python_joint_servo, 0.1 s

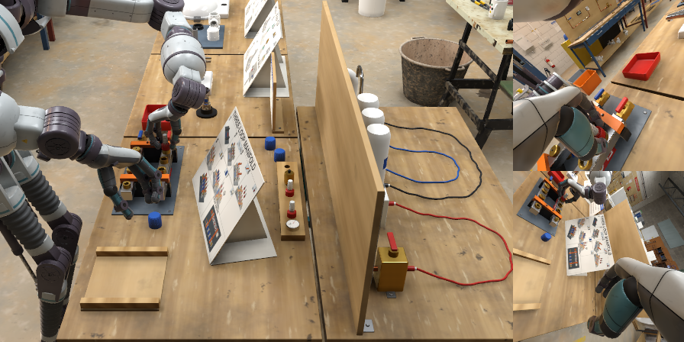R joints 65 110 -64 119 110 -33 -63, 488 -589 335, 37 -30 -88, 58 82 -4, 52, tips 21 22 153, 30 94 155, 6 94 155. L joints 87 27 -100 104 101 -100 -128, 467 51 101, 0 0 -100, 89 -46 0, 25, tips 22 -35 153, 30 -80 155, 5 -81 154. Torso joints 543. Base. Camera 732 -1712 1185, 2 83 -56, 100 -2 1
right.servo_j([1.130, 1.927, -1.117, 2.077, 1.912, -0.571, -1.094])
right.gripper.move(0.052)
right.move_thumb(0.021, 0.022, 0.153)
right.move_index(0.030, 0.094, 0.155)
right.move_middle(0.006, 0.094, 0.155)
left.servo_j([1.523, 0.467, -1.746, 1.807, 1.766, -1.747, -2.235])
left.gripper.move(0.025)
left.move_thumb(0.022, -0.035, 0.153)
left.move_index(0.030, -0.080, 0.155)
left.move_middle(0.005, -0.081, 0.154)
torso.move(0.543)
base.move(0.000, 0.000, 0.000)

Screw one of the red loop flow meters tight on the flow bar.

right.servo_j([1.130, 1.929, -1.114, 2.080, 1.909, -0.571, -1.089])
right.move_index(0.030, 0.094, 0.154)
right.move_middle(0.006, 0.094, 0.154)
left.servo_j([1.493, 0.546, -1.692, 1.807, 1.845, -1.607, -1.973])
left.gripper.move(0.036)
left.move_thumb(0.022, -0.030, 0.153)
left.move_index(0.030, -0.086, 0.155)
left.move_middle(0.005, -0.086, 0.154)
